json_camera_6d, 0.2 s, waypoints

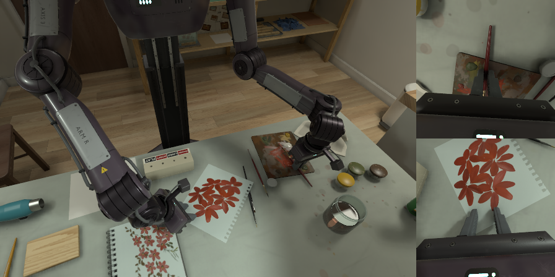R -59 217 669, 41 32 85, 62 58 -52, 30. L 309 93 781, -5 58 81, -93 27 -25, 7. Base. Camera 658, 1 -67 -74
{"right": {"position": [-0.059, 0.217, 0.669], "rotation": [0.665, -0.746, -0.040, 0.622, 0.582, -0.524], "gripper": 0.030}, "left": {"position": [0.309, 0.093, 0.781], "rotation": [0.364, 0.768, -0.527, -0.930, 0.268, -0.252], "gripper": 0.007}, "base": [0.000, 0.000, 0.000]}

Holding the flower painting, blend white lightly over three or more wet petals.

{"right": {"position": [-0.060, 0.220, 0.672], "rotation": [0.671, -0.740, -0.036, 0.618, 0.586, -0.523], "gripper": 0.030}, "left": {"position": [0.310, 0.072, 0.759], "rotation": [0.355, 0.766, -0.536, -0.934, 0.259, -0.247], "gripper": 0.004}, "base": [0.000, -0.001, 0.000]}
